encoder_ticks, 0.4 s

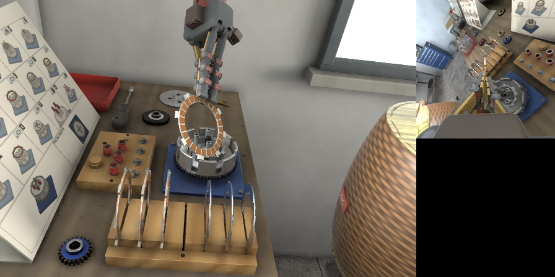R joints 19 20 38 86 43 76 -100, 518 27 1006, -19 77 -61, 74 -30 -60, 2. Torso joints 261. Base. Camera 432 551 1256, 11 -83 -55, -97 -20 12
2266,2275,2478,3025,2540,2915,912,2,261,0,0,2048

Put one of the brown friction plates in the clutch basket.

2390,2362,2490,3029,2642,2991,1083,0,261,0,0,2048
